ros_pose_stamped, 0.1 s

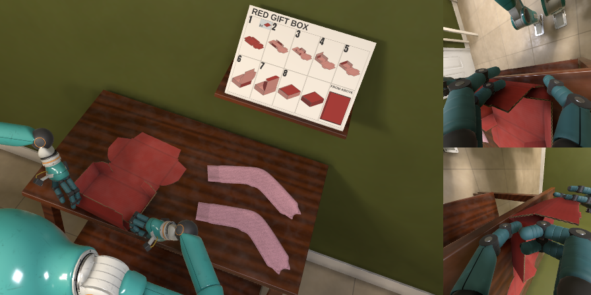R 382 -159 44, 9 80 -59, 3 59 81, 0, tips 0 -1 146, 12 11 108, -12 12 108. L 376 76 75, -28 -49 -82, 25 79 -56, 67, tips 0 53 146, 12 -35 147, -12 -27 145. Base. Camera -387 -546 1455, 66 12 -74, 32 -94 13
right_pose: {position: {x: 0.3820, y: -0.1591, z: 0.0441}, orientation: {x: 0.034, y: 0.892, z: 0.450, w: 0.033}}
right_gripper: {position: 0.0000}
right_thumb: {thumb_x: 0.0000, thumb_y: -0.0006, thumb_z: 0.1459}
right_index: {index_x: 0.0115, index_y: 0.0113, index_z: 0.1079}
right_middle: {middle_x: -0.0115, middle_y: 0.0115, middle_z: 0.1079}
left_pose: {position: {x: 0.3759, y: 0.0760, z: 0.0755}, orientation: {x: -0.161, y: -0.941, z: 0.279, w: 0.101}}
left_gripper: {position: 0.0672}
left_thumb: {thumb_x: 0.0000, thumb_y: 0.0532, thumb_z: 0.1458}
left_index: {index_x: 0.0115, index_y: -0.0354, index_z: 0.1467}
left_middle: {middle_x: -0.0115, middle_y: -0.0267, middle_z: 0.1451}
base: {forward: 0.0000, left: 0.0000, turn_left: 0.000}

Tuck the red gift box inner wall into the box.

right_pose: {position: {x: 0.3811, y: -0.1546, z: 0.0449}, orientation: {x: 0.034, y: 0.892, z: 0.450, w: 0.033}}
right_thumb: {thumb_x: 0.0000, thumb_y: -0.0003, thumb_z: 0.1458}
right_index: {index_x: 0.0115, index_y: 0.0120, index_z: 0.1081}
right_middle: {middle_x: -0.0115, middle_y: 0.0122, middle_z: 0.1081}
left_pose: {position: {x: 0.3754, y: 0.0733, z: 0.0759}, orientation: {x: -0.168, y: -0.941, z: 0.276, w: 0.102}}
left_gripper: {position: 0.0674}
left_thumb: {thumb_x: 0.0000, thumb_y: 0.0531, thumb_z: 0.1456}
left_index: {index_x: 0.0115, index_y: -0.0357, index_z: 0.1468}
left_middle: {middle_x: -0.0115, middle_y: -0.0260, middle_z: 0.1458}
base: {forward: 0.0001, left: 0.0000, turn_left: 0.000}
